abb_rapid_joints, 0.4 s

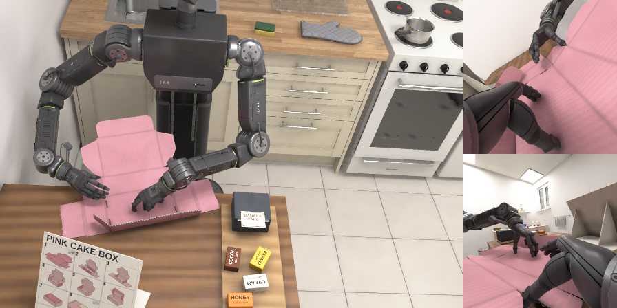R joints -13 51 -7 90 133 -61 -54, 367 -254 865, -18 80 -57, 82 44 36, 81, tips 13 -11 103, 18 89 104, 3 89 105, -11 90 102, -24 88 85. L joints 32 12 -57 92 48 -63 -11, 421 -96 835, -11 -8 -99, -37 93 -3, 78, tips 14 4 104, 20 -86 105, 5 -86 105, -8 -34 56, -18 -32 50. Torso joints 770. Base. Camera 1424 28 2148, -69 9 -72, 2 99 10
T_ROB_R: MoveAbsJ [-12.8,50.7,-7.5,90.3,133.4,-60.9,-53.8], vmax, fine, tool0;
T_ROB_R: g_MoveTo 80.6;
T_ROB_R: Set_thumb [12.8,-11.2,102.6];
T_ROB_R: Set_index [17.8,89.1,104.2];
T_ROB_R: Set_middle [3.1,89.2,105.4];
T_ROB_R: Set_ring [-10.8,90.4,102.3];
T_ROB_R: Set_little [-23.8,88.2,85.4];
T_ROB_L: MoveAbsJ [32.4,11.9,-57.4,91.7,48.2,-62.8,-11.0], vmax, fine, tool0;
T_ROB_L: g_MoveTo 77.8;
T_ROB_L: Set_thumb [13.9,4.3,103.6];
T_ROB_L: Set_index [19.9,-85.9,105.1];
T_ROB_L: Set_middle [5.2,-86.2,105.2];
T_ROB_L: Set_ring [-8.0,-33.7,55.6];
T_ROB_L: Set_little [-18.1,-32.4,50.2];
Set_torso [769.6];
Set_base [0.0,0.0,0.0];

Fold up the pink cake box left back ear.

T_ROB_R: MoveAbsJ [-6.9,55.6,-14.3,91.9,133.1,-52.9,-29.6], vmax, fine, tool0;
T_ROB_R: Set_thumb [12.7,-9.8,103.3];
T_ROB_R: Set_index [17.7,89.0,105.0];
T_ROB_R: Set_middle [3.6,89.5,105.2];
T_ROB_R: Set_little [-23.7,88.3,85.4];
T_ROB_L: MoveAbsJ [32.4,11.5,-57.8,90.4,47.8,-63.2,-10.7], vmax, fine, tool0;
T_ROB_L: g_MoveTo 74.2;
T_ROB_L: Set_thumb [15.0,2.9,103.8];
T_ROB_L: Set_index [19.9,-85.3,104.6];
T_ROB_L: Set_middle [3.2,-81.2,106.2];
T_ROB_L: Set_ring [-8.0,-33.8,55.7];
T_ROB_L: Set_little [-18.0,-32.4,50.3];
Set_base [0.0,-0.1,0.0];
